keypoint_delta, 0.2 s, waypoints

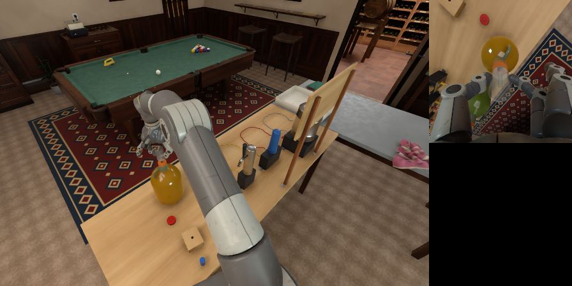R -263 696 689, -1 100 1, -95 -1 30, 33, tips 0 -30 175, 30 98 175, 0 27 177, -30 94 177. Base. Camera 1027, 0 67 74, 100 0 0

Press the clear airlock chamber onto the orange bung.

R500512500486500504513500496t500525491i500500500m500463484r500500500 B500500500
